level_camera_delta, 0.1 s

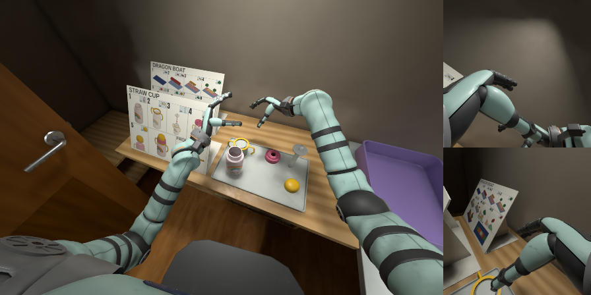R 120 387 462, -65 76 1, -15 -13 98, 81, tips 13 -10 103, 18 89 104, 3 90 105. L 27 285 372, 96 -15 23, 27 41 -87, 81, tips 13 10 103, 18 -89 104, 3 -89 105. Base. Head 14 44. Camera 600, -2 78 62, 100 3 0

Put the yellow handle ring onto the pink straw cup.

R507505498490499489500t500500500i500500500m500500500 L500500500500500500500 E499500
